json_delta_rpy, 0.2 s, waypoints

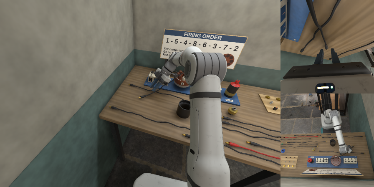R 628 213 72, -31 50 -81, -83 -56 -3, 25. Base. Camera 5 168 599, 72 15 -68, 21 -98 0

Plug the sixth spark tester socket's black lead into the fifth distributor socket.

{"arm": {"position": {"x": 3.3, "y": 7.3, "z": -18.9}, "rotation": {"roll": 3.2, "pitch": 4.6, "yaw": -2.5}}, "base": {"forward": -0.1, "left": 0.0, "turn_left": 0.0}}
